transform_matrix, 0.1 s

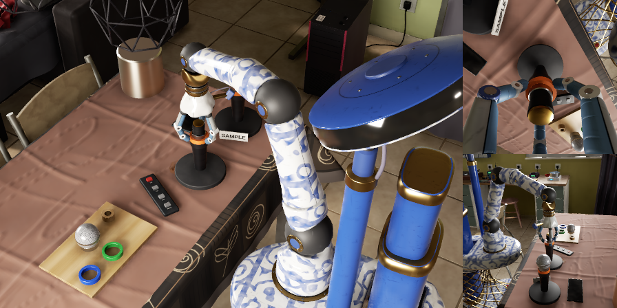R 442 -209 893, 0 0 -100, -21 98 0, 46, tips 0 -30 146, 28 16 146, -27 15 146. Base. Camera -189 1031 2109, 29 -67 -68, -92 -40 0
matrix: -0.978 -0.207 0.002 0.442 -0.207 0.978 -0.002 -0.209 -0.001 -0.003 -1.000 0.893; gripper: 0.046; thumb: 0.000 -0.030 0.146; index: 0.028 0.016 0.146; middle: -0.027 0.015 0.146
base: 0.000 0.000 0.000

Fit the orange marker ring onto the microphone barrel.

matrix: -0.978 -0.207 0.001 0.442 -0.207 0.978 -0.002 -0.209 -0.001 -0.002 -1.000 0.894; gripper: 0.047; thumb: 0.000 -0.031 0.146; index: 0.029 0.016 0.146; middle: -0.028 0.016 0.146
